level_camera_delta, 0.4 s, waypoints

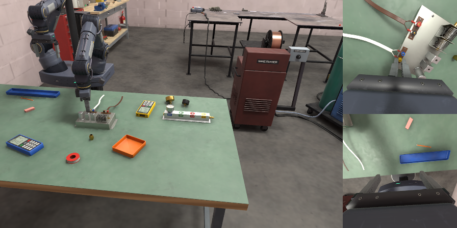R -682 437 1336, 0 100 0, -100 0 10, 110. L -418 640 1097, 0 100 0, 26 0 -97, 9. Base. Camera 697, 1 52 86, 100 -3 0

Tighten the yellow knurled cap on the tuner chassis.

R500500500500500500500 L501500505500593500491 B500500500
